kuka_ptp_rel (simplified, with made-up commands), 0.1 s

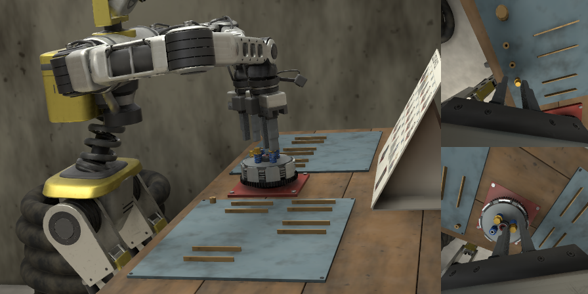R joints 97 19 -100 102 -86 80 -138, 398 -17 102, 2 3 -100, 65 -76 -1, 21. L joints 93 74 -106 141 -100 81 -52, 279 249 62, 0 0 -100, 87 -49 0, 28. Torso joints 390. Base. Camera 801 -1585 471, -31 93 -22, 95 29 -10

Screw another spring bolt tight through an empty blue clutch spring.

R: PTP_REL {A1 -0.05, A2 0.00, A3 0.03, A4 -0.09, A5 0.05, A6 -0.01, A7 -0.23}
R: GRIP(15.0)
L: PTP_REL {A1 0.00, A2 -0.05, A3 0.00, A4 -0.03, A5 0.01, A6 0.00, A7 0.01}
